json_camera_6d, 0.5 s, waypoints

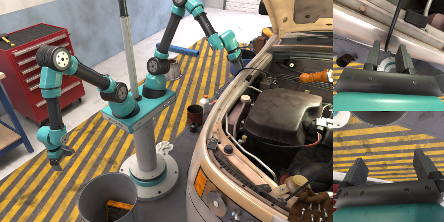R -554 269 1318, 13 80 59, -14 60 -79, 94. L 453 -279 1530, 47 80 36, -45 57 -68, 34. Camera 1802, -4 -80 -60
{"right": {"position": [-0.554, 0.269, 1.318], "rotation": [0.981, -0.017, -0.193, -0.144, 0.602, -0.785], "gripper": 0.094}, "left": {"position": [0.453, -0.279, 1.530], "rotation": [0.757, -0.159, -0.634, -0.453, 0.573, -0.684], "gripper": 0.034}}

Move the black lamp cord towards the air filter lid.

{"right": {"position": [-0.554, 0.269, 1.319], "rotation": [0.981, -0.017, -0.194, -0.144, 0.602, -0.785], "gripper": 0.094}, "left": {"position": [0.464, -0.262, 1.538], "rotation": [0.757, -0.159, -0.634, -0.453, 0.573, -0.684], "gripper": 0.022}}
